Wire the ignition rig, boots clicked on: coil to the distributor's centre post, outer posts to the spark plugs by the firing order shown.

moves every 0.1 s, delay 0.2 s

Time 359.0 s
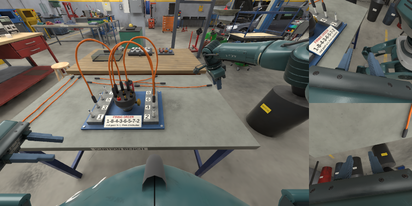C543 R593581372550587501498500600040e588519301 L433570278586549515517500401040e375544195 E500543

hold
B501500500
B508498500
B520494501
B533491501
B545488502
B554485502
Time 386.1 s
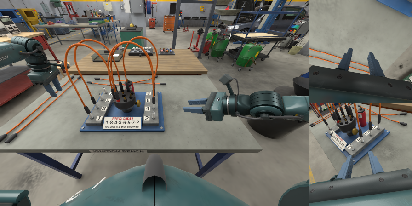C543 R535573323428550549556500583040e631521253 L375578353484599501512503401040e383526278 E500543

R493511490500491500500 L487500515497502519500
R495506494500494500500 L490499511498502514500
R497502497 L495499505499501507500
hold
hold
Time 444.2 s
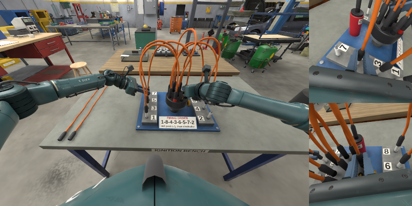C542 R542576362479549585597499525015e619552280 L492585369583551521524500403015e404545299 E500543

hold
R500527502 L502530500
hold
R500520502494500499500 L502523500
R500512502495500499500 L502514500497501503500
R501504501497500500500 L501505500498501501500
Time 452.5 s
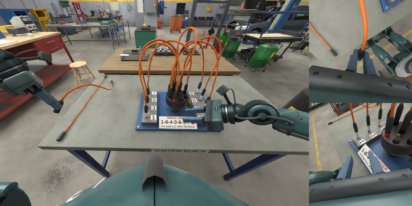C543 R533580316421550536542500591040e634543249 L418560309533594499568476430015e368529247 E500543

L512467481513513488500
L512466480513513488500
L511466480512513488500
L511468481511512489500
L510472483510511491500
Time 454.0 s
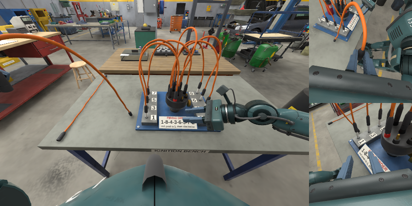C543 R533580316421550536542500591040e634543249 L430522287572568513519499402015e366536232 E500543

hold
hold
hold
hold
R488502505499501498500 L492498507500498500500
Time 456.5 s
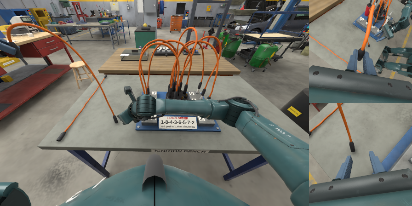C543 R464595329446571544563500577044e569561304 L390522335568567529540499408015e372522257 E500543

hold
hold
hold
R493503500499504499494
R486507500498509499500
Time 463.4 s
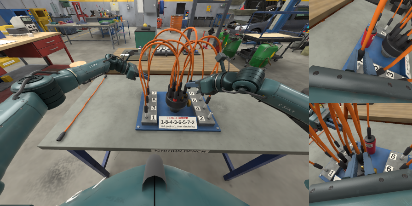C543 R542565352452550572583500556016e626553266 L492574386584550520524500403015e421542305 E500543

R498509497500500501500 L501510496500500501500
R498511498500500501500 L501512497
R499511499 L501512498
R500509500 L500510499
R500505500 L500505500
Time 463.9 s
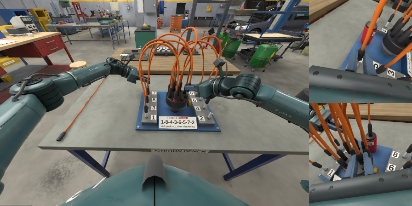C543 R541569351451549572583501556016e626555265 L492579385584551520524500403015e419544304 E500543

hold
L500500500
hold
R500500501
R500502501 L500502500
R500505500 L500505500
R499506500 L500506500
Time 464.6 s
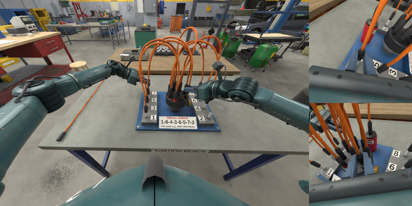C543 R541571351451549572583501556016e626556265 L492581385584551521524500403015e419545304 E500543

R500508500 L500507500
R500513500499500500500 L500512499500500501500
R500520501498500499500 L500519500500500503500
R500524502496500498500 L501524499499501504500
R499528502494500497500 L501527500498501505500
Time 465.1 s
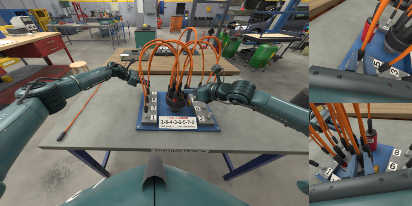C543 R541574351450548572583501556016e626557264 L492583385584551521524500403015e420547304 E500543

R499529502 L501529500
R499527502 L501528500496500505500
R500527502493500498500
hold
L501526500497501505500
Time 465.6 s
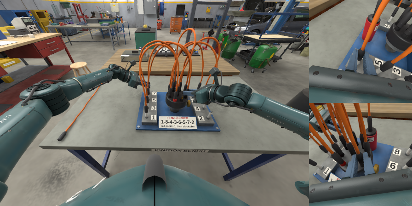C542 R541576353451548573583499556016e625559266 L492586386583551522524502403015e421549306 E500543

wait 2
R499529502 L501529500
hold
R500522502494500498500 L501522500e503499500
R500513502495500499500 L501513500497501503500e500496499
R500504502497500500500 L501505500498501501500e498496499
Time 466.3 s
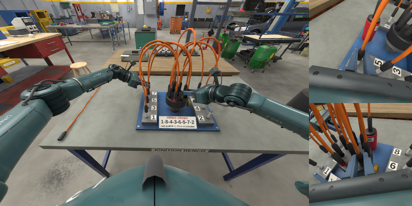C542 R541576353451548573583499556016e625559266 L492586386583551522524502403015e422549306 E500543

R500497501498500501500e501495501 L500498500499500500500
R500496501e501494501 L500497500
R500496501500501500500
hold
hold
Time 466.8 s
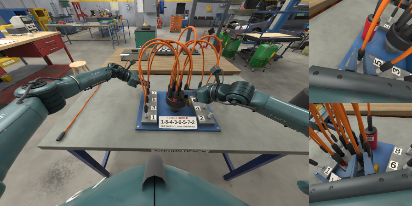C543 R541576351450550571583501556016e626557264 L492585384583551521524500403015e420546304 E500543

R500496501502500501510 L500497499500500500510
R500496501502500501508 L500497499500500500509
L500498499
R500501500
R501500499 L499502500
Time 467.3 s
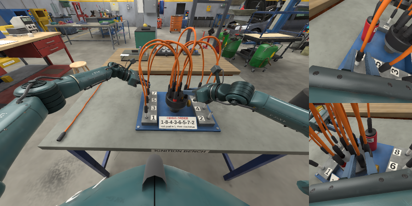C543 R541575351450549572583501556024e626557264 L492584385583551521524500403024e420546304 E500543

R505496493 L492497498
R509492486500500500516 L483492497500500500516
R514488478 L475486496
R518486473 L469482494499500500500
R517487471499497499500 L462480491497498502500
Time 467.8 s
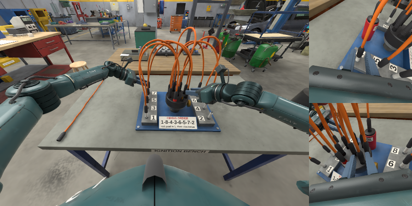C543 R544572347450548572583501556029e628555261 L487582384583552521524500403029e417545303 E500543

R512492471499493499500 L458481488495496504500
R503500472500488500500 L457483485492494506500
R493508473500484500500 L457487480489491509500
R480516472500480499500 L459491475485488512500
R469522472500477499500 L461494471482486513500
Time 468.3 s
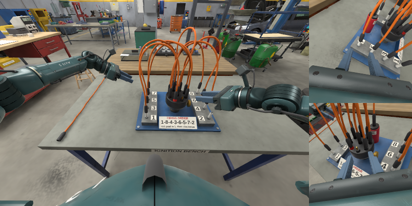C543 R549568332442549565575501566040e635543244 L466572377577559522532493405040e401537296 E500543

R468523474500478500500 L461495470481485515500
R473519479500482500500 L462496469481485515500e488471482
R481514484500487500500 L462497467480485515500
R487508490500492500500 L461499466480485516500
R494504495500496499500 L460502467480485516500
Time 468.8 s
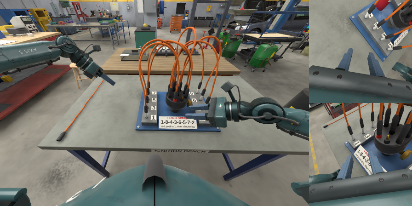C543 R535579318423550540546501589040e634546246 L445568360553583515559476423040e389522284 E500543

L460505468480485516500
R500500500 L459509467480485516500
L458513467480485515500
L458516467480485515500e494505495
L459516467480485516500
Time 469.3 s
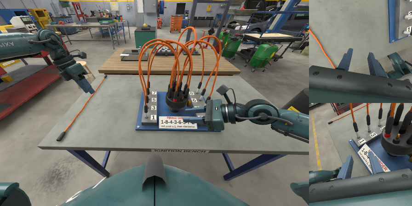C543 R533580316421550536542500591040e633549248 L425571344528596496583474451040e385514276 E500543

L459517467480485516500
L460517468482486515500
L463521470484488513500
L468524475486490511500e495515498
L475525481490492508500
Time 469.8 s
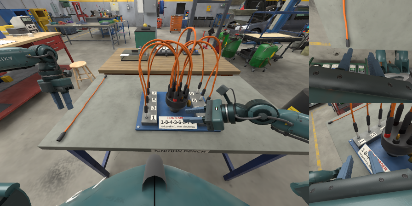C543 R533580316421550536542500591040e633549248 L401581324505593463599490487040e382517273 E500543

L481526485493495505500
L488526489496498503500
L493523494
L496514497500500501500
hold
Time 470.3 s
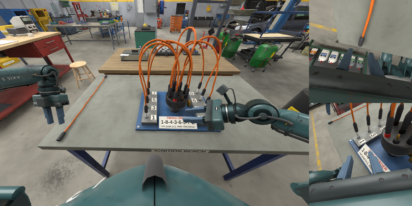C543 R533580316421550536542500591040e633549248 L390595316500586450600500499040e380524273 E500543

hold
hold
hold
L501506498500500500492
L502513496
L502518493e496511496
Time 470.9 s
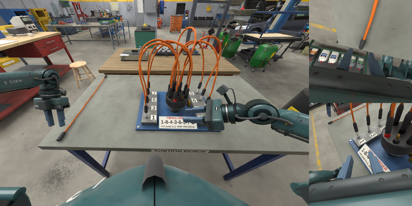C543 R533580316421550536542500591040e633549248 L389597315499586450600500499040e380525273 E500543

L502520492500501499500e494517494
L502519491e495512494
L501517491
L500514492
L500511494
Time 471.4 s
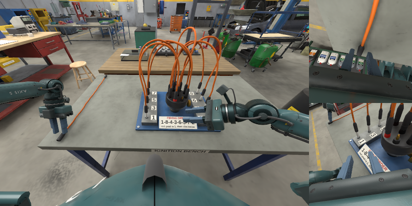C543 R533580316421550536542500591040e633549248 L390607311499586450600499498032e378531271 E500543

L500506496
hold
hold
L500501500500500500468
hold
hold
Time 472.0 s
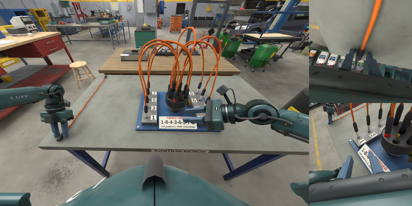C543 R533580316421550536542500591040e633549248 L390611309499586450600500498032e377533270 E500543

hold
hold
hold
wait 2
L500490500
L501479500501501499500
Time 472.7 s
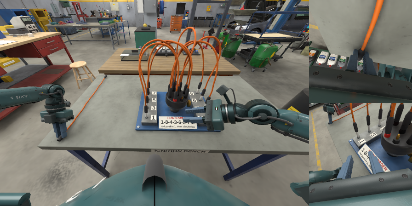C543 R533580316421550536542500591040e633549248 L390611309500586450600499498015e377533270 E500543

L504472501504504497500
L508469502506507495500
L511465503509509492500
L514463503511512489500
L518462503514515487500
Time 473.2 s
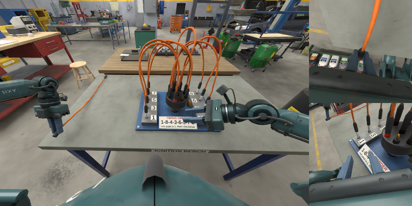C543 R533580316421550536542500591040e633549248 L392600309500589455600496492015e375530265 E500543

L521463504515516486500
L522463504516517485500
L522463503516517485500
L522463501516516485500
L520465498515516486500
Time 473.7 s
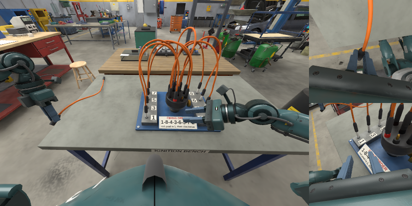C543 R533580316421550536542500591040e633549248 L402579311513597478590480462015e370528253 E500543

L519466494515515487500
L518467491513514487500
L517468488512513488500
L515469486512512489500
L515469483512512489500
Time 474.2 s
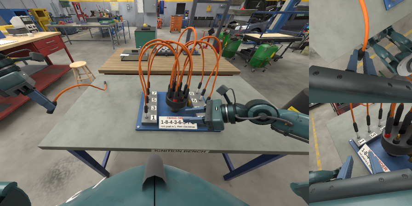C543 R533580316421550536542500591040e633549248 L412560309534594500568475431015e368531243 E500543

L515469482512513489500
L515469482512513489500
L515469483511512489500
L514470483511511490500
L512473484510510491500
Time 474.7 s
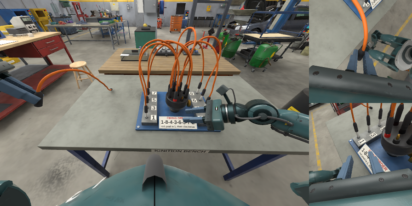C543 R533580316421550536542500591040e633549248 L421543300553584510545482412015e366534235 E500543

L511477486508509492500
L509480489507507493500
L507484491505505495500
L506487492504504496500
L505490494503504497500
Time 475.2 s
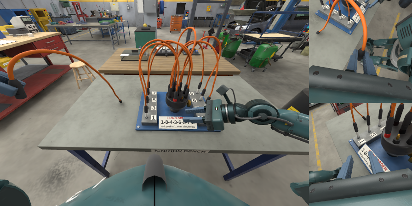C543 R533580316421550536542500591040e633549248 L427529291567573513526493404015e366536232 E500543

L504490494503503498500
L504491494502502498500
L504492495502502498500
L503493496502502498500
L503494497502502498500
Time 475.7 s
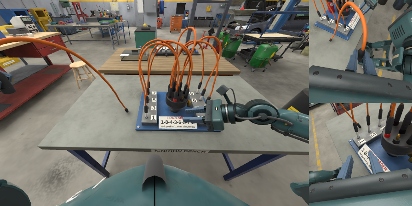C543 R533580316421550536542500591040e633549248 L430523288571569513520498402015e366536231 E500543

L502496498
hold
hold
hold
hold
